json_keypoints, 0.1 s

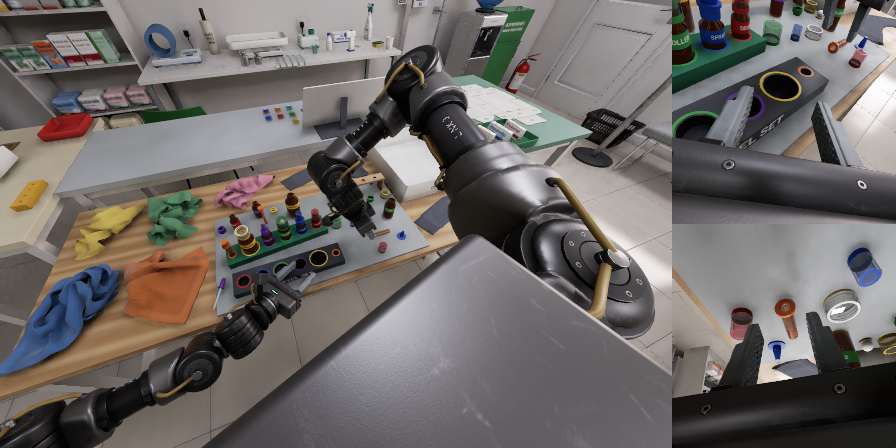R 404 -383 71, -10 -42 -90, 98 -22 0, 42. L 398 -136 76, 37 -87 -31, -92 -39 0, 57. Base. Head -36 51. Camera 112 -45 638, 51 -37 -78, -59 -81 0
{"right": {"points": [415.9, -332.3, 179.3, 374.3, -376.3, 71.2, 434.5, -389.6, 71.0]}, "left": {"points": [353.6, -30.8, 113.7, 362.9, -150.7, 76.2, 433.4, -120.8, 76.1]}, "base": [0.0, 0.0, 0.000], "head": [-0.627, 0.890]}

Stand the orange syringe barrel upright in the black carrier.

{"right": {"points": [417.5, -335.4, 173.1, 375.0, -378.7, 65.1, 435.1, -393.0, 64.9]}, "left": {"points": [353.6, -30.9, 113.7, 362.9, -150.8, 76.2, 433.3, -120.8, 76.1]}, "base": [0.1, 0.0, 0.000]}
